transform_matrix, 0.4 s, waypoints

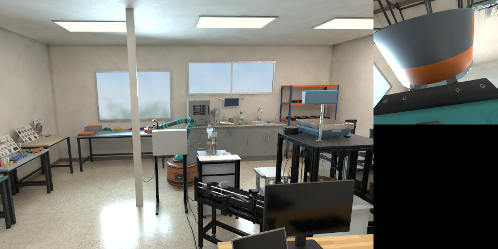R 547 -230 239, 90 -43 0, 43 90 0, 34. Base. Camera 2029 3331 897, -53 -83 -16, -84 54 -1
matrix: 0.002 0.431 0.902 0.547 0.001 0.902 -0.431 -0.230 -1.000 0.002 0.002 0.239; gripper: 0.034
base: 0.000 0.000 0.000

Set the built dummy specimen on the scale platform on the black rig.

matrix: 0.021 0.431 0.902 0.547 -0.008 0.902 -0.431 -0.230 -1.000 0.002 0.022 0.243; gripper: 0.028
base: -0.105 0.079 0.016
